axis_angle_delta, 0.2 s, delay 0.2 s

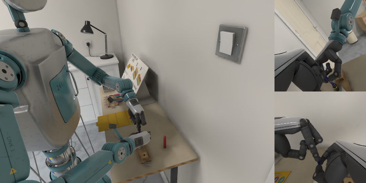R 430 -72 822, 0 85 -53, 100 0 0, 0, tips 18 36 106, 19 53 108, 7 44 63. L 429 -76 857, 7 -34 -94, -44 83 -33, 0, tips 21 -44 80, 17 -48 125, 6 -44 74. Base. Camera 401 -644 1353, 6 88 -47, 99 -11 -8

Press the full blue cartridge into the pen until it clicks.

right position: -0.1 -0.1 -0.5; rotation: -0.21 0.98 0.00 0.1; gripper: 0.0; thumb: 0.0 0.5 -0.2; index: 0.1 -0.6 -0.4; middle: 0.0 0.0 0.0
left position: -0.2 0.1 -1.4; rotation: 0.30 -0.95 -0.02 0.2; thumb: 0.0 0.0 0.0; index: 0.0 0.0 0.0; middle: 0.0 0.0 0.0
base: 0.0 0.0 0.0
